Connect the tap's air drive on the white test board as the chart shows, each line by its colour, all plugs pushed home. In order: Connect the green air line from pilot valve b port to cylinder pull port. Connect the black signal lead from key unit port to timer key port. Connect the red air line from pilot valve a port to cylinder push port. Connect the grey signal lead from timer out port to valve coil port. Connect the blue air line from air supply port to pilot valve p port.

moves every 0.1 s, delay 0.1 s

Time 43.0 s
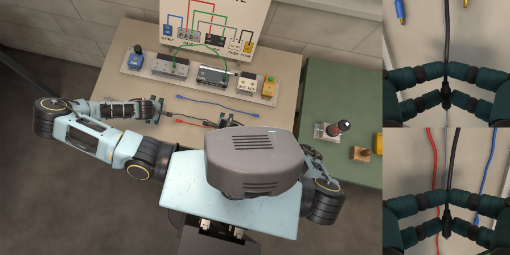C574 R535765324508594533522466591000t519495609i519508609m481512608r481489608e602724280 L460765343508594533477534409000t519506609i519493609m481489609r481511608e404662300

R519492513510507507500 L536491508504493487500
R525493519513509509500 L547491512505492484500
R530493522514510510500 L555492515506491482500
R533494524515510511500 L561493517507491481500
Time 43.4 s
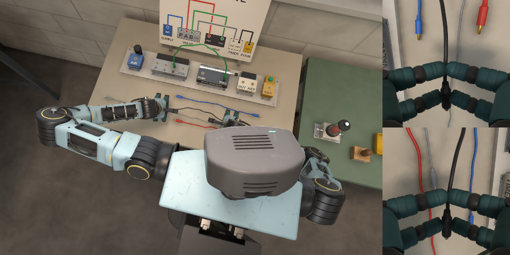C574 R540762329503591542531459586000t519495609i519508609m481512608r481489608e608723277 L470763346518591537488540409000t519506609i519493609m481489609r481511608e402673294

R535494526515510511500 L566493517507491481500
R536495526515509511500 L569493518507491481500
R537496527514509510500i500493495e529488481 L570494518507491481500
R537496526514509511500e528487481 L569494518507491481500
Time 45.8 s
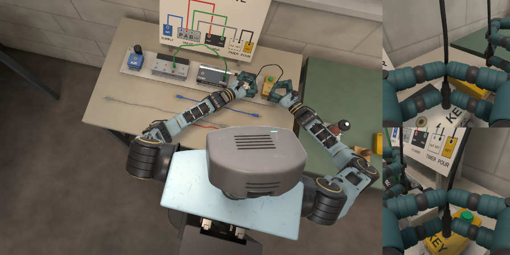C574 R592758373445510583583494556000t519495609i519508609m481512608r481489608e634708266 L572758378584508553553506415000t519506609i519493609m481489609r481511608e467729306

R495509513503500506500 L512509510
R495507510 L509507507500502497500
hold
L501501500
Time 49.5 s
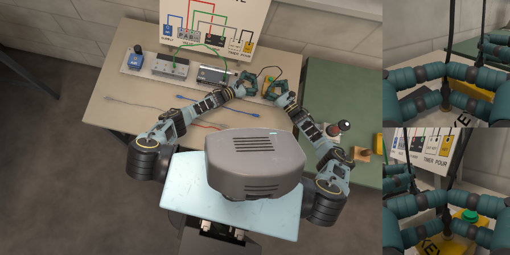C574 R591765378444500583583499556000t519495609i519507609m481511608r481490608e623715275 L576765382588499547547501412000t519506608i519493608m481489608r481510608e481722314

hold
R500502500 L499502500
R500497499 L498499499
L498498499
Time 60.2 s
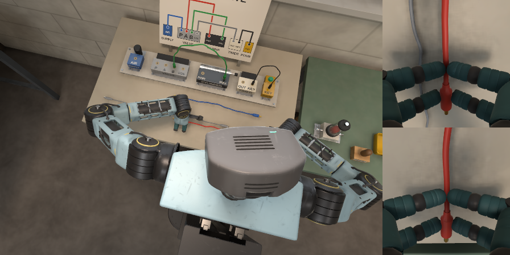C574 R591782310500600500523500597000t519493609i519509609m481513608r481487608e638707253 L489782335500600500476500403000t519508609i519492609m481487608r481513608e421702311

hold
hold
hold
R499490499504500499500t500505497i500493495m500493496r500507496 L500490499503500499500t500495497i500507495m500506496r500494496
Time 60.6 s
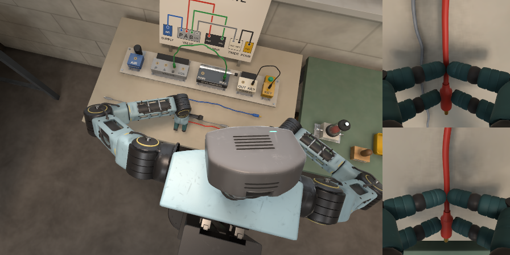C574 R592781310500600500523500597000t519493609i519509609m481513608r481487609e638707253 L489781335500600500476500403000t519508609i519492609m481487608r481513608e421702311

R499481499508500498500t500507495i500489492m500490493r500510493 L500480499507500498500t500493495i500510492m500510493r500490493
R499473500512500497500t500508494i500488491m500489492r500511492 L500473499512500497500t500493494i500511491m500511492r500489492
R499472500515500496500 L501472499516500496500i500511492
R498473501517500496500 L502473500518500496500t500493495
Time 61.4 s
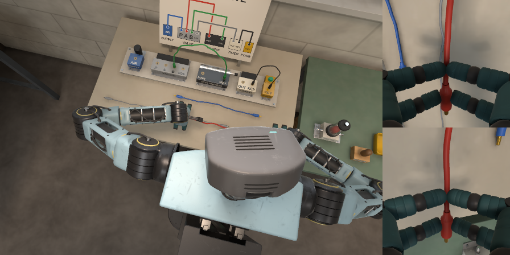C574 R591768312507596528522472593000t519493609i519508609m481512608r481488608e643701247 L490768337506596527477528407000t519507608i519492608m481488608r481512608e414696307

R499493502505500499500 L502493501505500499500
hold
R499499499
hold
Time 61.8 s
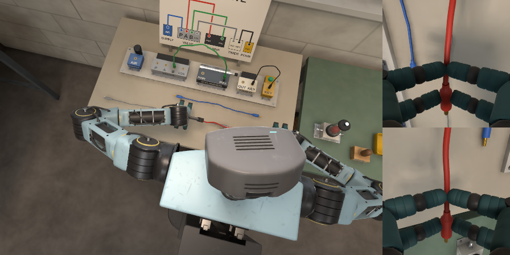C574 R591765313508594533521466591000t519493609i519508609m481512608r481488608e643700246 L491765337507594533477534409000t519507608i519492608m481488608r481512608e414696306

hold
hold
R500500499 B500501500
B500508500
B500522500
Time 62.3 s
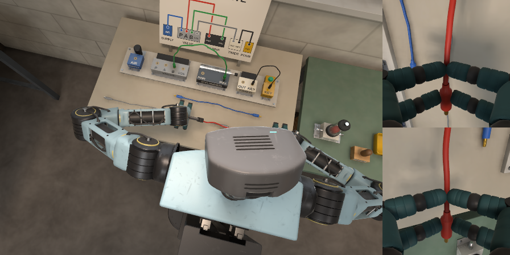C574 R590765313508594533521466591000t519493609i519508609m481512608r481488608e643700246 L491765337507594533477534409000t519507608i519492608m481488608r481512608e413696306

B500537500
B500548499
B500553499
L498500500500500499500 B500551500
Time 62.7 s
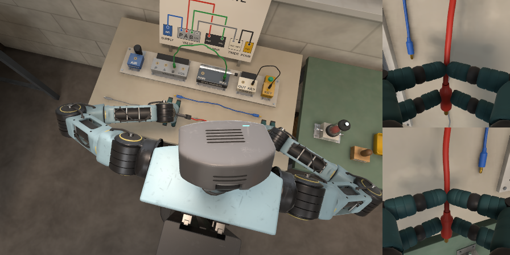C574 R575765317508594533522466591000t519493609i519508609m481512608r481488608e630700249 L475765341507594533477534409000t519507608i519492608m481488608r481512608e400695309

B501542500
B501529500
B500514500
hold
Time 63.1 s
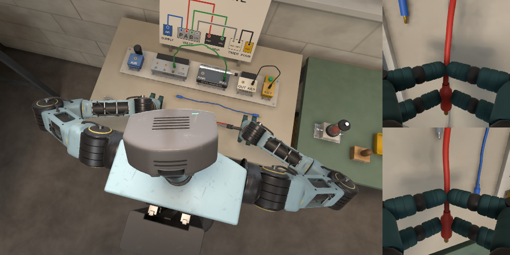C574 R558765321509594533521466591000t519493609i519508609m481512608r481488608e613700253 L459765346508594533478534409000t519507608i519492608m481488608r481512608e383696314

hold
hold
hold
hold
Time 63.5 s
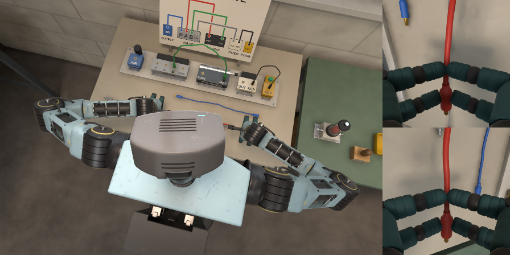C574 R560765320508594533522466591000t519493609i519508609m481512608r481488608e612700253 L460765345508594533477534409000t519507608i519492608m481488608r481512608e382696314

hold
hold
hold
hold
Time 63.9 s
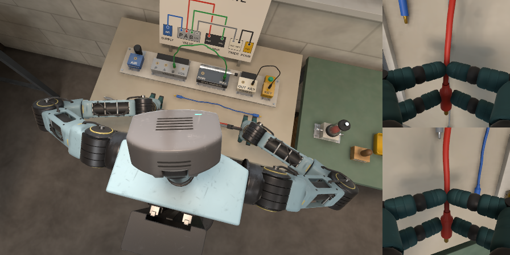C574 R559765321508594533521466591000t519493609i519508609m481512608r481488608e612700253 L460765345508594533478534409000t519507608i519492608m481488608r481512608e382696314

hold
hold
R497496502501500503500 L500497502500499497500
R494493506502501506500 L502493505501498493500
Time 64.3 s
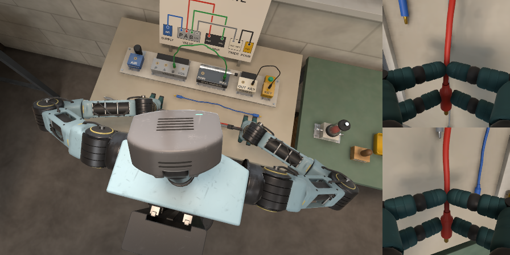C574 R559765321508594533521466591000t519493609i519508609m481512608r481488608e612700253 L460765345508594533478534409000t519507608i519492608m481488608r481512608e382696314

R488490514503501511500 L503490510501496488500
R482490521504502514500 L504489515501495484500
R475490529505502518500 L505489522501494480500
R470490535506503520500 L506490527502493477500
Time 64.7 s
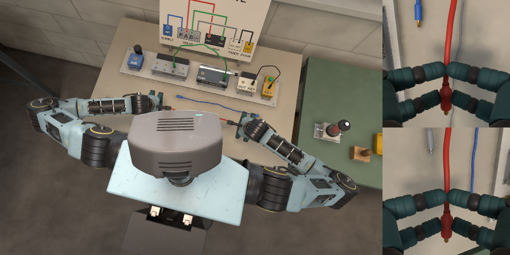C574 R555762326498593536527466590000t519493609i519508609m481512608r481488608e612700254 L461762349518592534486537408000t519507608i519492608m481488608r481512608e380692313

R468490540507503522500 L506491531502493476500
R466491542507503523500 L506491532502493475500
R466492544507503523500 L505492533502492475500
R466493544507503523500 L505492533502492475500
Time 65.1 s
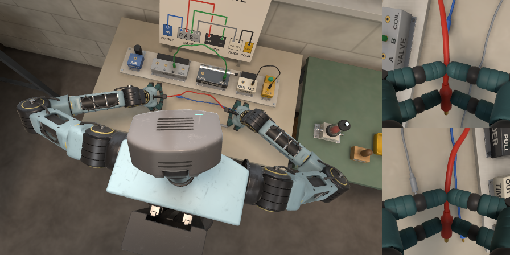C574 R544760339478588542538468587000t519493609i519508609m481512608r481488608e609705258 L464760359539584538504540408000t519507608i519492608m481488608r481512608e377687310

R467494544507503523500 L504493533502492475500
R468494543507503523500 L504494534503492475500
R470495542509505522500 L503495533503492475500
R471496542510507520500 L503496532503492474500
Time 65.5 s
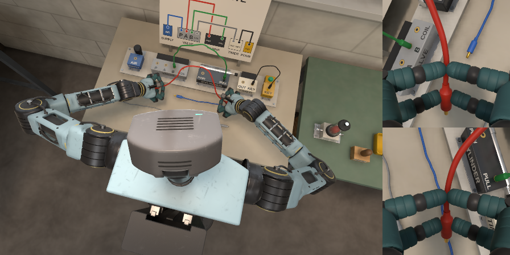C574 R533758353458577549548473583000t519493609i519508609m481512608r481488608e603711265 L466757370556570544523538410000t519507608i519492608m481488608r481512608e376686309

R473497541511509519500 L502496531502492474500
R475498539512510518500 L501496531502492475500
R477499537512511517500 L500498530502492475500
R479500535512512517500 L501498529503492476500
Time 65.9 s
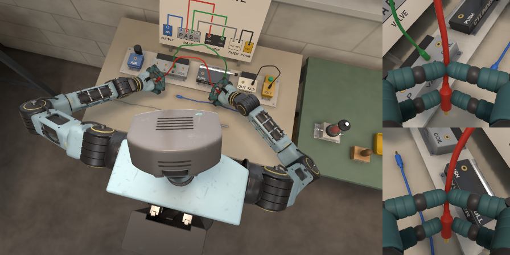C574 R524756367449560561561476575000t519493609i519508609m481512608r481488608e595719269 L467756381569552550540530413000t519507608i519492608m481488608r481512608e377689310

R481500533512512517500 L501499528504489477500
R483500531512512517500 L502500527505486480500
R486501529512512517500 L501502526505483481500
R488501527512512517500 L500503525505481483500
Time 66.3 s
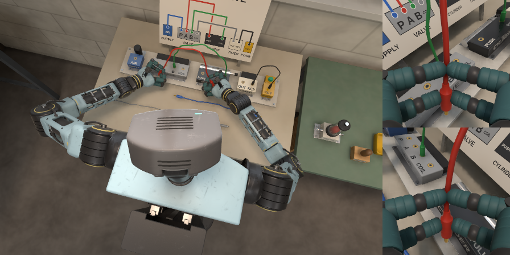C574 R517756379447542574574480564000t519494609i519508609m481512608r481488608e584725271 L468755390574532560556521420000t519507608i519492608m481488608r481512608e381697310

R490502525512512517500 L499504524505479484500
R491503523512512517500 L499505523505478484500
R493504522512512517500 L499506522505478484500
R494505520512512517500 L499507521505479485500
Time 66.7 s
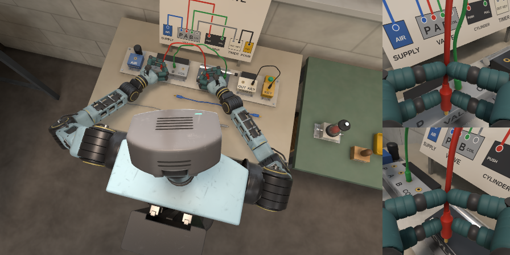C574 R514756388451522585585488552000t519494609i519508609m481512608r481488608e574729273 L468755399563515576575512435000t519507608i519492608m481488608r481512608e389713303

R496506518511511516500 L500508519504480486500
R497507516510510514500 L501509517504483488500
R496509516507507510500 L504510516503487491500
R495510516 L506511516
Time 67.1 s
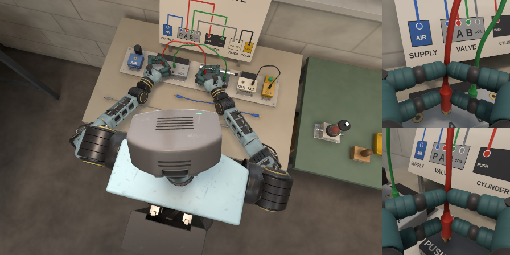C574 R513758395459504591591498541000t519494609i519508609m481512608r481488608e567730278 L467758406548502588588502452000t519507608i519492608m481488608r481512608e402725298

R496508512 L506509511501496497500
R498504507 L504505506500498499500
hold
hold
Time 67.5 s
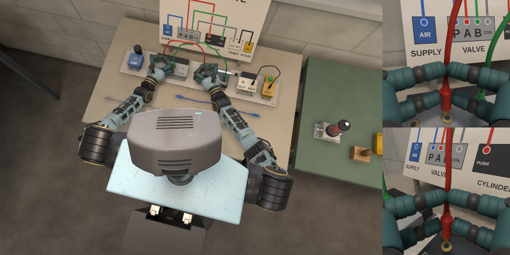C574 R511760399461500592592500539000t519494609i519508609m481512608r481488608e562728285 L468760410544500590590500456000t519507608i519492608m481488608r481512608e408728301

hold
hold
hold
R501501497 L500501498
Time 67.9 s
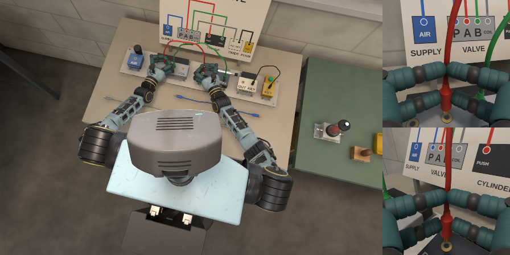C574 R511760399461500592592500539000t519494609i519508609m481512608r481488608e562728285 L468760410543500590590500457000t519507608i519492608m481488608r481512608e409728300

R502503496 L500502497
R502504496 L501503497
R501504498 L501503499
R500504500 L502503500
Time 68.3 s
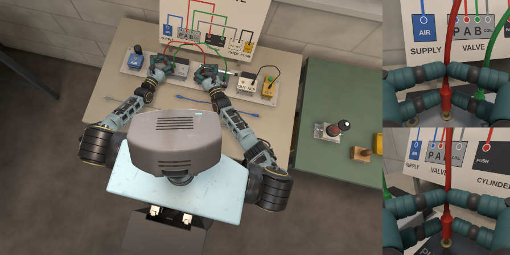C574 R512761398461501592592500539000t519494608i519508609m481512608r481488608e562728284 L468761409543500590590500457000t519507608i519492608m481488608r481512608e409728300

R499504501 L501504501
R499504500 L501505500
R500505499 L501505499
R500503499
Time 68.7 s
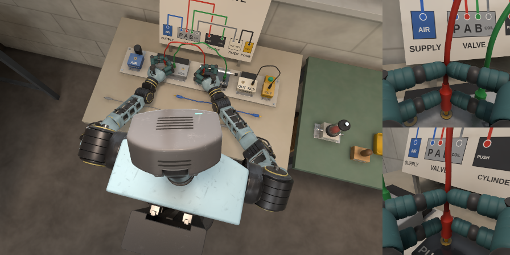C574 R512763399461500592592500539000t519494608i519508609m481512608r481488608e561728286 L469763410543500590590500457000t519507608i519492608m481488608r481512608e410728301

hold
hold
hold
R500504499t500508493i500487489m500487491r500513491 L501504499t500492494i500513490m500513491r500488491
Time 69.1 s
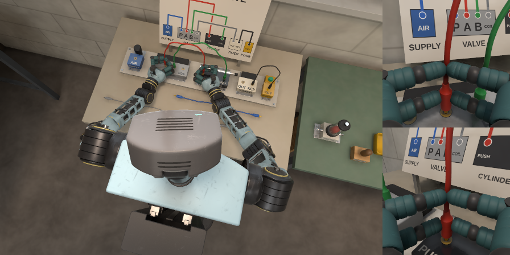C574 R511764399461500592592500539000t519494608i519508609m481512608r481488608e561727286 L469763410543500590590500457000t519507608i519492608m481488608r481512608e410728302

R500507499t500511491i500484485m500484487r500516487 L501507499t500490491i500516486m500516487r500485487
R500509499i500483485 L501509499t500489491r500484487
R501510499 L500510499
R501510499 L501510499
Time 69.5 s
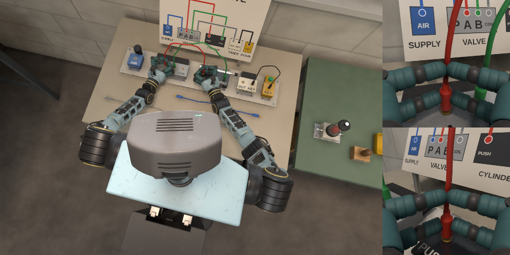C574 R511765399461500592592500539000t519494608i519508609m481512608r481489608e560727287 L469765410543500590590500457000t519507608i519493608m481488608r481511608e410728303

R501511499 L500510499
L501510500
hold
R501503500 L501504500
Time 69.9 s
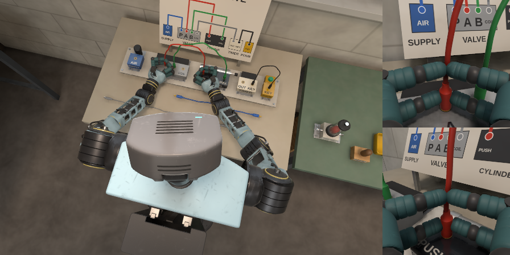C574 R511766399461500592592500539000t519494608i519508609m481512608r481489608e559726289 L469766410543500590590500457000t519507608i519493608m481488608r481511608e411728304

R501499499t500511491 L500499499
R501499499
L500499499
Rm500484487
